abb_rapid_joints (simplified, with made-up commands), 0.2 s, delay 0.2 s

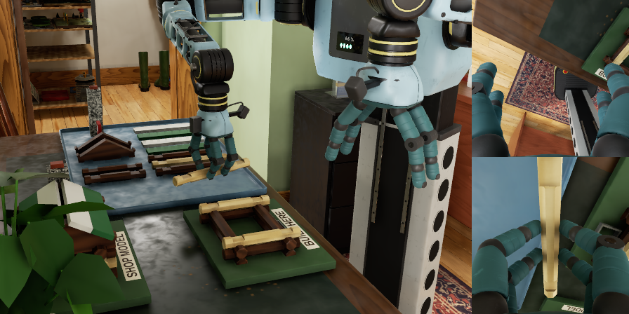R joints 89 57 -109 123 79 -74 -14, 377 -192 76, -1 0 -100, 14 99 0, 14, tips 19 -15 131, 19 15 131, -19 15 130, -19 -15 130. L joints 101 52 -91 92 -83 97 -50, 507 263 255, 0 0 -100, 0 -100 0, 112, tips 19 66 131, 19 -66 131, -19 -66 131, -19 66 131. Torso joints 695. Base. Camera 1165 617 527, -68 -64 -35, -69 72 1
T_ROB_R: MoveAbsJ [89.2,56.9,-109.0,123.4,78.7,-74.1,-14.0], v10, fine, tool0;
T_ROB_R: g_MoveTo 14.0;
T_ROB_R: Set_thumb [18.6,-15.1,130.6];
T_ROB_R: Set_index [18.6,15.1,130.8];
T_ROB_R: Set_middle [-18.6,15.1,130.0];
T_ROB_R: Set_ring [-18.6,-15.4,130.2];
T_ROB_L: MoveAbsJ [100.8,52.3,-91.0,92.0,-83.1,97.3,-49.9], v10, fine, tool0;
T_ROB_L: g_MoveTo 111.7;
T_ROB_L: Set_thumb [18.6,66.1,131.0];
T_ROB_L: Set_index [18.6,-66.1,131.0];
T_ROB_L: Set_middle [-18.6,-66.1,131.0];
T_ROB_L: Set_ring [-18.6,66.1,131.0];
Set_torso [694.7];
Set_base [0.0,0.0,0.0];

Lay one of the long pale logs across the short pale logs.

T_ROB_R: MoveAbsJ [90.8,37.0,-105.7,105.9,86.4,-75.2,-52.1], v400, fine, tool0;
T_ROB_R: g_MoveTo 0.1;
T_ROB_R: Set_thumb [18.6,-3.2,126.2];
T_ROB_R: Set_index [18.6,-3.3,122.9];
T_ROB_R: Set_middle [-18.6,-0.4,123.2];
T_ROB_R: Set_ring [-18.6,1.1,123.2];
T_ROB_L: MoveAbsJ [101.0,52.3,-90.9,92.0,-82.9,97.6,-49.9], v10, fine, tool0;
Set_torso [692.6];
